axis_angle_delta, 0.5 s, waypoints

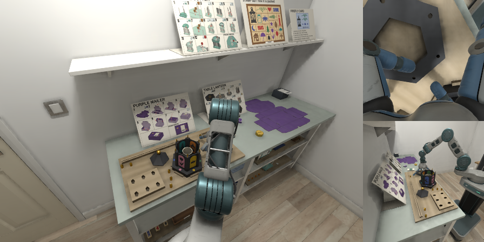R 398 -470 40, 0 1 -100, 16 99 1, 44, tips 0 -32 128, 124 0 138, 0 31 127, -124 0 138. Base. Camera 7 107 752, 63 -52 -58, -64 -77 0

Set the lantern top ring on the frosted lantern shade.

position: -0.1 0.1 -2.5; thumb: 0.0 0.1 -0.1; index: -0.1 0.0 0.0; middle: 0.0 -0.1 0.0; ring: 0.1 0.0 0.0
base: 0.0 0.0 0.0
